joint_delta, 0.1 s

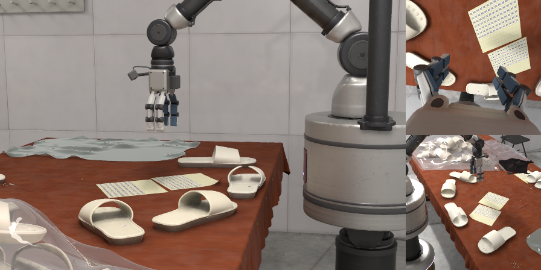R joints -8 40 90 1 49 5, 555 79 202, 1 1 -100, 4 -100 -1, 108. Torso joints 34. Camera -63 1650 428, 30 -94 -15, -95 -30 -1

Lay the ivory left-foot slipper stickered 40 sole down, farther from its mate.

R462518486522482458501
